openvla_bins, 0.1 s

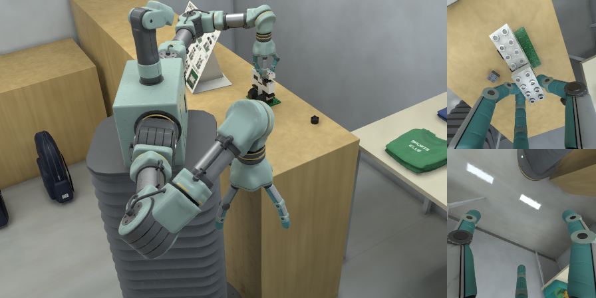R 63 134 1086, 5 80 60, 88 -32 36, 142, tips 0 -82 147, 71 41 147, -71 41 147. L 167 -308 2000, 6 80 60, 86 -35 38, 18, tips 0 36 146, 5 -5 144, -5 -5 144. Base. Camera 2048, -5 -80 -59

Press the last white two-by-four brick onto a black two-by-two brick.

128 128 128 128 128 128 255 128 128 128 128 128 128 128 128 128 128 131 130 127 128 128 44 128 128 128 128 128 128 128 128 128 128 128 128
